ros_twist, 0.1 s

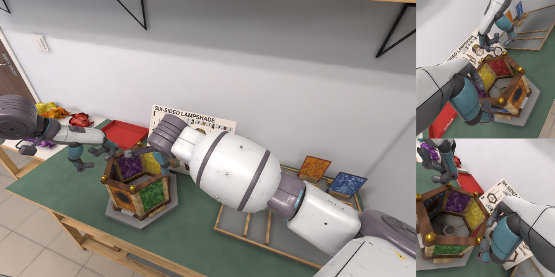R 559 -96 229, 5 2 -100, 91 40 6, 21, tips 24 28 133, 25 85 135, 9 54 93. L 514 107 245, 3 -3 -100, -73 69 -4, 17, tips 24 -31 132, 26 -82 134, 8 -55 92. Base. Camera 105 -287 723, 78 7 -62, 12 -99 5

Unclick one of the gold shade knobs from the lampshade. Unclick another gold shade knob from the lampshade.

right_twist: {linear: {x: 0.005, y: 0.006, z: -0.012}, angular: {x: 0.00, y: 0.00, z: 0.00}}
right_gripper: {position: 0.018}
right_thumb: {thumb_x: -0.010, thumb_y: -0.032, thumb_z: 0.010}
right_index: {index_x: -0.010, index_y: 0.040, index_z: 0.020}
right_middle: {middle_x: 0.000, middle_y: 0.001, middle_z: 0.020}
left_twist: {linear: {x: -0.046, y: -0.033, z: -0.071}, angular: {x: 0.07, y: 0.02, z: -0.12}}
left_gripper: {position: 0.016}
left_thumb: {thumb_x: 0.002, thumb_y: -0.028, thumb_z: -0.011}
left_index: {index_x: 0.004, index_y: 0.029, index_z: -0.010}
left_middle: {middle_x: 0.000, middle_y: -0.009, middle_z: -0.004}
cmd_vel: {linear: {x: 0.000, y: 0.000}, angular: {z: 0.00}}
